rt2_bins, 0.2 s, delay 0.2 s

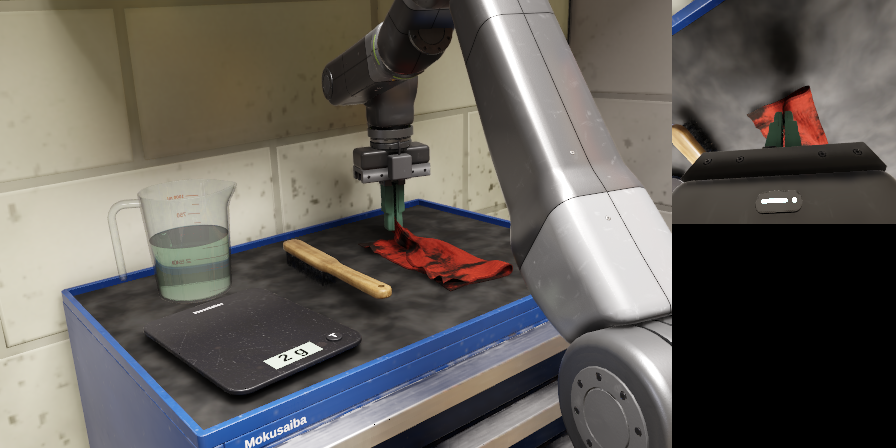R 668 -142 40, 0 0 -100, -18 -98 0, 2. Camera -206 386 343, 86 -42 -28, -45 -89 -6

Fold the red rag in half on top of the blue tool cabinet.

0 128 133 124 128 128 122 255
